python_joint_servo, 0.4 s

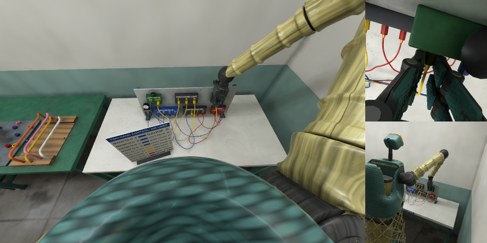R joints 136 33 10 116 -68 -32 53, 659 -337 249, 7 0 -100, -13 -99 0, 14. Torso joints 828. Base. Head -10 55. Camera 122 -13 865, 56 -10 -82, -17 -99 0
arm.servo_j([2.366, 0.577, 0.181, 2.027, -1.181, -0.565, 0.922])
arm.gripper.move(0.014)
torso.move(0.828)
base.move(0.000, 0.000, 0.000)
head.move(-0.169, 0.962)

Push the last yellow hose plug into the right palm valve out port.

arm.servo_j([2.370, 0.577, 0.179, 2.032, -1.182, -0.564, 0.925])
arm.gripper.move(0.030)
base.move(0.000, 0.000, -0.001)
